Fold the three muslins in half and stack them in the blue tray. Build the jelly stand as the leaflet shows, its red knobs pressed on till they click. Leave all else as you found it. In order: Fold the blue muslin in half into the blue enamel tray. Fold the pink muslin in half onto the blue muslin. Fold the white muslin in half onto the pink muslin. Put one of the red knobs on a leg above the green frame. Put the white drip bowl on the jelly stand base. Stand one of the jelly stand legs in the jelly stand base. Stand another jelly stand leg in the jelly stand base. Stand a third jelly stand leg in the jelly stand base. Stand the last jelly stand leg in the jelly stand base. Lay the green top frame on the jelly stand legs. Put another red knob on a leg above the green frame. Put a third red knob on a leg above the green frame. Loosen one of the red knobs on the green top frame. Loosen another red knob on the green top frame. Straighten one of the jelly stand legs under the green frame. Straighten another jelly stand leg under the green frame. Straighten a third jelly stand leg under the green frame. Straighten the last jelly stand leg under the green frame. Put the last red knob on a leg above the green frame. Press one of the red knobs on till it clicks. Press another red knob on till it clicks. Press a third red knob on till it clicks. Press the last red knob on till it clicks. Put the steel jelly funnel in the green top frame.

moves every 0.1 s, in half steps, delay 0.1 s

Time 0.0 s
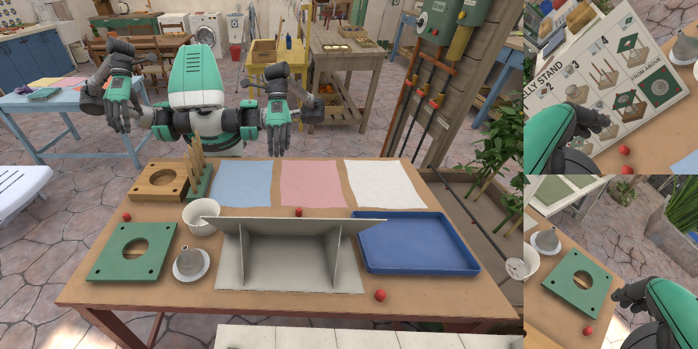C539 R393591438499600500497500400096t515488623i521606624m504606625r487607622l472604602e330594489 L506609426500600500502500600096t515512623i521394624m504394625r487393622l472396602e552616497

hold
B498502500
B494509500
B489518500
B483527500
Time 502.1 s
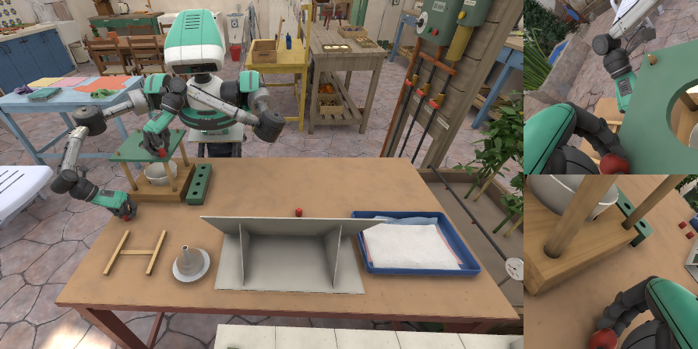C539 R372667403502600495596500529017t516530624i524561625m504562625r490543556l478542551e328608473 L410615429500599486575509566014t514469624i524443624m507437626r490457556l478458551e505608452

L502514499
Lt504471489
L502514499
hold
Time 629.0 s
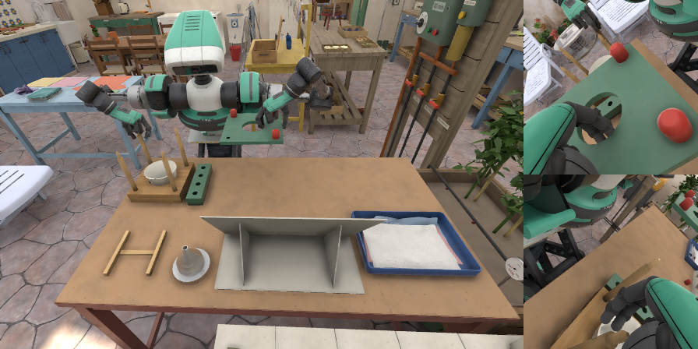C539 R374624471500600500599500516032t515523624i524570625m506570626r490541562l478540556e306605527 L508607452499600500600501498057t515489624i524417626m507416625r490457556l478458551e562607508

Rr500500502
Rr500500502
Rr500500502l501500501
hold
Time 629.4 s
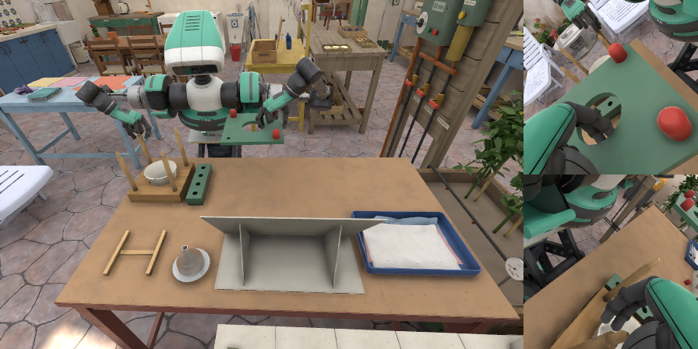C539 R374624471500600500599500516032t515523624i524570625m506570626r490541565l479540559e306605527 L508607452499600500600501498057t516489624i524417626m507417625r490457556l478458551e562607508

hold
R501486502r500499501l500499501
R500472500
R500456500
R504448500
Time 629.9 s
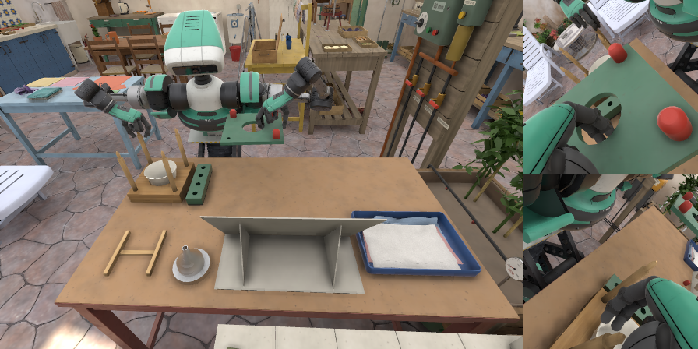C539 R374620471500600500599500516032t515523624i524570625m506570626r490540566l478539560e306604525 L508607452499600500600501498057t516489624i524417626m507417625r490457556l478458551e562607508

R522442500
R544444498
R565460496
R578476498e512474437 Le502500499
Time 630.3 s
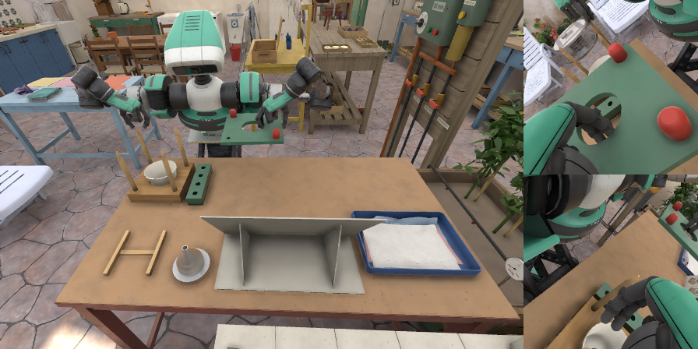C539 R378610471500600500599500516032t515523624i524570625m506570626r490540566l478539560e307602518 L508607452499600500600501498057t516489624i524417626m507417625r490457556l478458551e562607508

R583490498
R583496498498500501500
R583502498
R583506498
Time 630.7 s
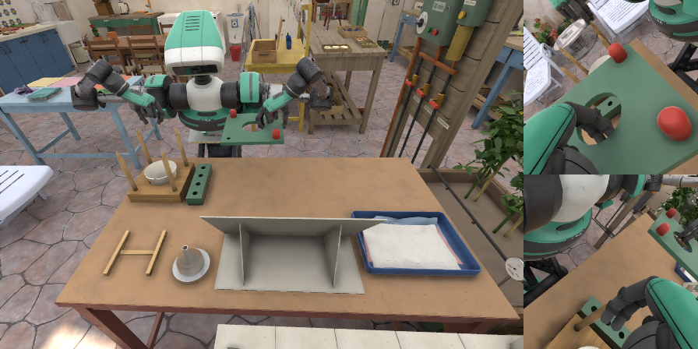C539 R394607470499600500599500516032t515523624i524570625m506571626r490540566l478539560e310597504 L508607452499600500600501498057t516489624i524417626m507417625r490457556l478458551e562607508

R574512497
R564514499
R549512500
R534510500
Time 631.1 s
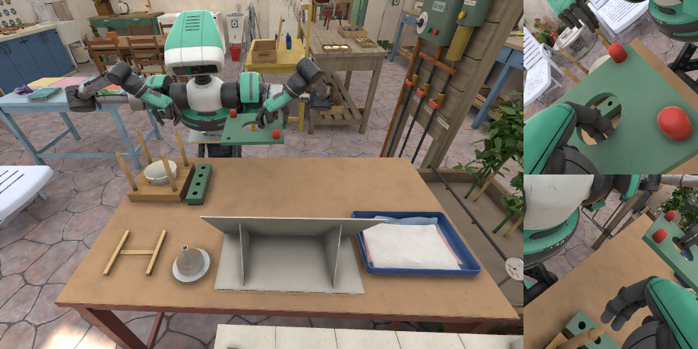C539 R410609470499600500599501516032t515523624i524570625m506571626r490540566l478539560e315593492 L508607452499600500600501498057t516489624i524417626m507417625r490457556l478458551e562607508

R517506500 Lt502457488
hold
hold
hold
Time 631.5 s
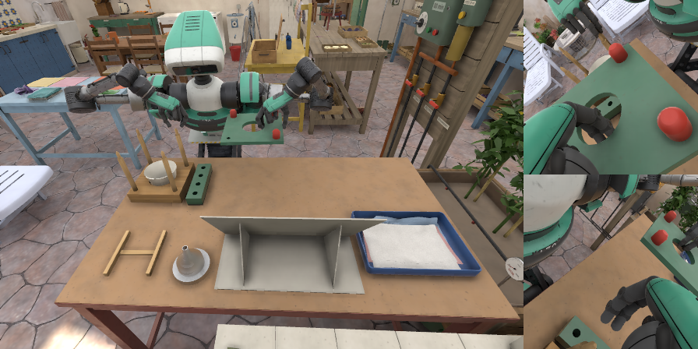C539 R414611469500600500599500516032t515523624i524570625m506571626r490540566l478539560e317593488 L508607452499600500600501498057t515489624i524417626m507417625r490457556l478458551e562607508

hold
R499506503t500502500i500498500m500498499e495498508
R497514503t500504500m500497499
R496522506t500502500m500498500
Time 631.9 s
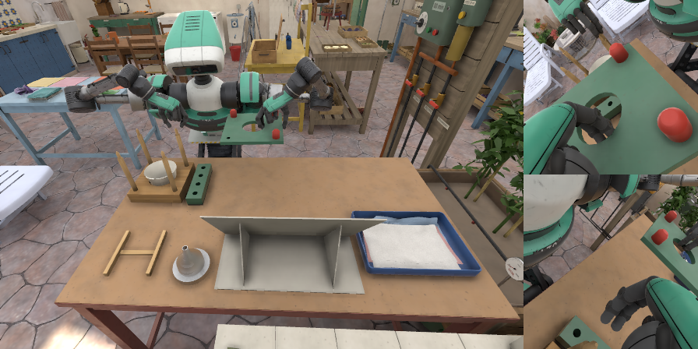C539 R414612470500600500599500516029t515525624i524569625m506569625r490540566l478539560e317592490 L508607452499600500600501498057t515489624i524417626m507417625r490457556l478458551e562607508

R493528505t500505499i500498499m500497499r500500499l501501499
R495530504t500499500i500500501m500500501r500501500l501500500
R498532501i500501500m500501500
R501532502i500501500r500500501
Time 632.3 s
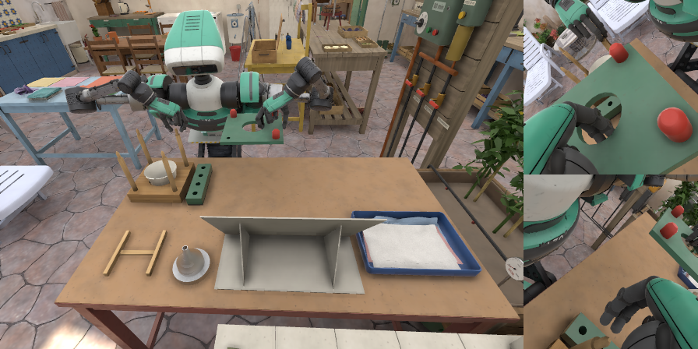C539 R413618470500600500599500516027t515526624i524568626m506568625r490541566l479539560e315595491 L508607452499600500600501498057t515489624i524417626m507416625r490457556l478458551e562607508

R501530502
R499526503
R498518501
R500510500
